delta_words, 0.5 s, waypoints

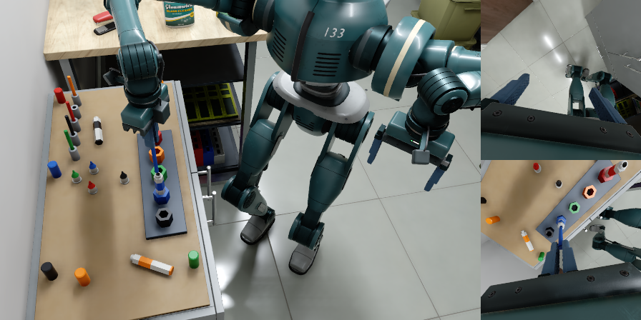R -163 691 627, 0 100 0, 34 0 94, 8. L 350 662 536, 0 100 0, -84 0 55, 110. Base. Camera 939, 3 77 64, 100 -4 0

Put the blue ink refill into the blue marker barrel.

R right 1 down 9 away 1 tipaway 0 close 8 L right 0 B500500500
